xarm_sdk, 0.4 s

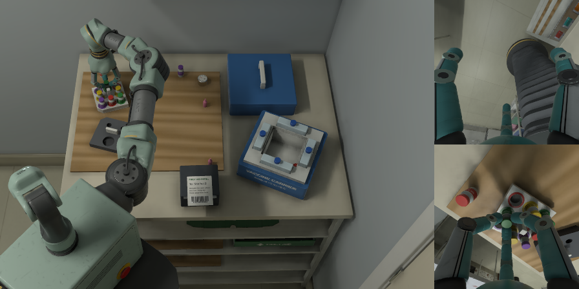R 504 -578 895, 0 0 -100, -83 56 0, 18, tips 0 -16 146, 14 8 147, -15 9 146. L 449 56 1085, 0 0 -100, 0 -100 0, 142, tips 0 82 147, 71 -41 147, -71 -41 147. Base. Camera -466 174 2362, 29 -45 -84, -80 -59 4
right.set_servo_cartesian([504.3, -577.7, 895.2, -179.8, 0.1, -123.9])
right.set_gripper_position(105)
right.move_thumb(0.0, -16.4, 146.0)
right.move_index(14.3, 8.5, 146.6)
right.move_middle(-15.1, 8.6, 146.4)
left.set_servo_cartesian([449.0, 55.6, 1085.2, -179.9, 0.1, 0.0])
left.set_gripper_position(850)
left.move_thumb(0.0, 82.0, 146.6)
left.move_index(71.1, -41.1, 146.5)
left.move_middle(-71.1, -41.0, 146.5)
base.move(0.0, 0.0, 0.0)

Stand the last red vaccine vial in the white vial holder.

right.set_servo_cartesian([539.6, -599.6, 921.4, -175.5, 1.6, -144.4])
right.set_gripper_position(143)
right.move_thumb(0.0, -19.3, 146.2)
right.move_index(17.1, 10.4, 146.3)
right.move_middle(-17.6, 9.4, 146.4)
left.set_servo_cartesian([448.6, 55.8, 1085.5, -179.9, 0.1, 0.0])
base.move(-0.1, 0.0, 0.0)
